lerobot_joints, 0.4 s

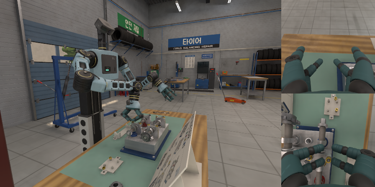R joints 52 45 -78 106 49 -99 -125, 423 -236 147, 3 -34 -94, -100 -9 0, 14, tips 19 -15 109, 19 15 109, -19 15 109, -19 -15 109. L joints 23 10 -31 102 -5 -79 123, 592 114 245, 70 3 -71, 2 -100 -2, 112, tips 19 66 131, 19 -66 131, -19 -22 132, -19 23 131. Torso joints 866. Base. Camera 806 -949 463, -40 90 -17, 91 41 -1
{"right_j1.pos": 52.3, "right_j2.pos": 44.5, "right_j3.pos": -77.7, "right_j4.pos": 105.6, "right_j5.pos": 49.4, "right_j6.pos": -99.2, "right_j7.pos": -125.2, "right_grip.pos": 12, "right_thumb_x.pos": 18.6, "right_thumb_y.pos": -15.2, "right_thumb_z.pos": 108.9, "right_index_x.pos": 18.6, "right_index_y.pos": 14.9, "right_index_z.pos": 108.9, "right_middle_x.pos": -18.6, "right_middle_y.pos": 14.7, "right_middle_z.pos": 108.7, "right_ring_x.pos": -18.6, "right_ring_y.pos": -15.3, "right_ring_z.pos": 108.8, "left_j1.pos": 23.0, "left_j2.pos": 9.8, "left_j3.pos": -31.0, "left_j4.pos": 102.1, "left_j5.pos": -4.8, "left_j6.pos": -79.4, "left_j7.pos": 123.4, "left_grip.pos": 100, "left_thumb_x.pos": 18.9, "left_thumb_y.pos": 66.1, "left_thumb_z.pos": 131.1, "left_index_x.pos": 18.6, "left_index_y.pos": -66.4, "left_index_z.pos": 131.4, "left_middle_x.pos": -18.6, "left_middle_y.pos": -22.0, "left_middle_z.pos": 131.5, "left_ring_x.pos": -18.6, "left_ring_y.pos": 22.6, "left_ring_z.pos": 131.2, "t1.pos": 865.6, "forward.pos": 0.0, "left.pos": 0.0, "turn_left.pos": 0.0}

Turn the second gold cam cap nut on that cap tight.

{"right_j1.pos": 52.3, "right_j2.pos": 44.6, "right_j3.pos": -77.7, "right_j4.pos": 105.5, "right_j5.pos": 49.4, "right_j6.pos": -99.1, "right_j7.pos": -125.3, "right_grip.pos": 4, "right_thumb_x.pos": 18.6, "right_thumb_y.pos": -10.2, "right_thumb_z.pos": 108.9, "right_index_x.pos": 18.6, "right_index_y.pos": 9.9, "right_index_z.pos": 108.9, "right_middle_x.pos": -18.6, "right_middle_y.pos": 9.7, "right_middle_z.pos": 108.7, "right_ring_x.pos": -18.6, "right_ring_y.pos": -10.3, "right_ring_z.pos": 108.8, "left_j1.pos": 23.0, "left_j2.pos": 9.8, "left_j3.pos": -31.0, "left_j4.pos": 102.1, "left_j5.pos": -4.8, "left_j6.pos": -79.4, "left_j7.pos": 123.4, "left_grip.pos": 100, "left_thumb_x.pos": 18.9, "left_thumb_y.pos": 65.8, "left_thumb_z.pos": 130.4, "left_index_x.pos": 18.6, "left_index_y.pos": -66.3, "left_index_z.pos": 131.5, "left_middle_x.pos": -18.6, "left_middle_y.pos": -22.2, "left_middle_z.pos": 131.6, "left_ring_x.pos": -18.6, "left_ring_y.pos": 22.7, "left_ring_z.pos": 131.1, "t1.pos": 865.6, "forward.pos": 0.0, "left.pos": 0.0, "turn_left.pos": 0.0}
